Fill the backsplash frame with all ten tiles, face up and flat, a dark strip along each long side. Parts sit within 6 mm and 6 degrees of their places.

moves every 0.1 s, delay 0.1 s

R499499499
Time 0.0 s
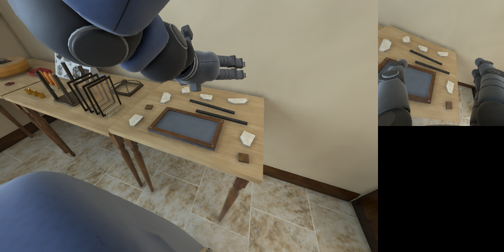C543 R516548353541546579590467472152t500408677i515590678m485590678e552433256 E545543

B499504505
B496513517
B493525532
B489535547
B486543558
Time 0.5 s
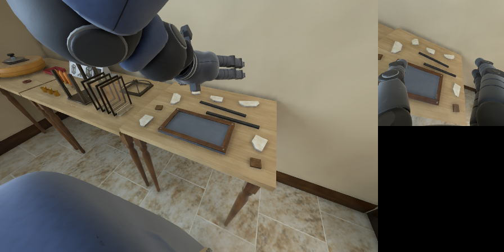C543 R515547353541546579591468472152t500408677i515590678m485590678e554433254 E544543

B484549564
B484551566
B485548564
B486543557
B488536547
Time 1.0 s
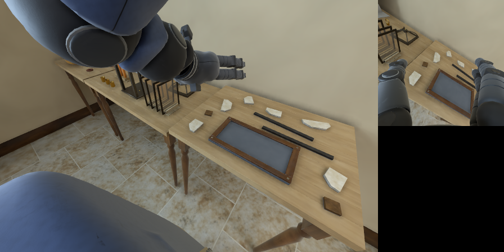C543 R516548353541546579590467472152t500408677i515590678m485590678e556433252 E545543

B492526534
B496514517
hold
hold
hold
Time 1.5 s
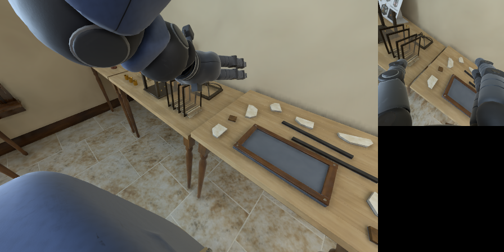C543 R517548353541546579590467472152t500408677i515590678m485590678e553433255 E545543

hold
hold
hold
hold
hold
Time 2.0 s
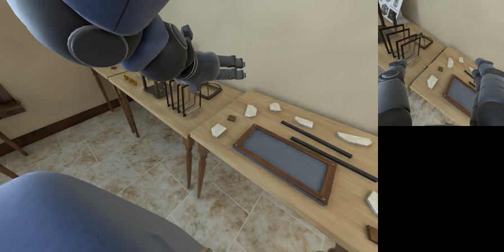C543 R516548353541546579590467472152t500408677i515590678m485590678e553433255 E545543

E491500
E467500
E433500
E401500
E379500
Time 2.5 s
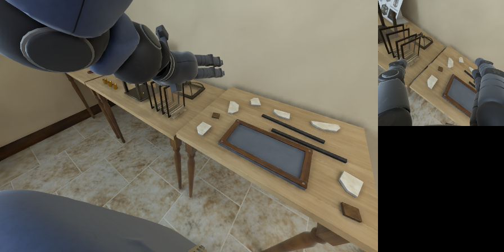C543 R494548354527546585594467488152t500408677i515590678m485590678e547433264 E535543

E371500
E378500
E400500
E434500
hold
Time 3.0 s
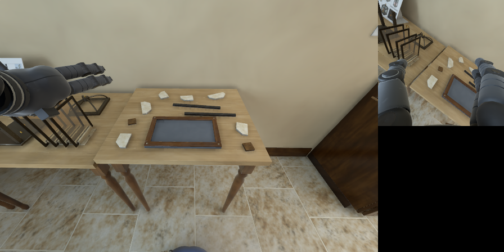C543 R419548325471546584582467546152t500408677i515590678m485590678e515433284 E498543

hold
hold
hold
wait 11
R501500501499501501500t500502500i500499500m500499500e503498498
R504502504497502502500t500510500i500490500m500490500e507495494
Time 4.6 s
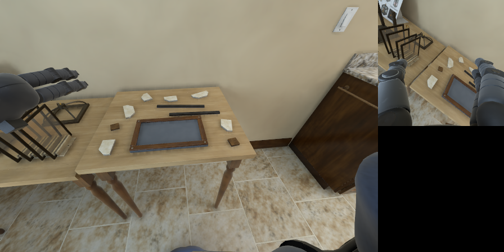C543 R411548318465546581579467553152t500408677i515590678m485590678e510433285 E494543

R510506511494504505500t500512500i500488500m500488500e515495500
R516511519490506508500t500511500i500489500m500489500e523500520
R522516528486509511500t500508499i500490499m500490499e531508542
R527520535482512513500t500507500i500489500m500489500e539514555
R529521537482514513500t500506500i500489500m500489500
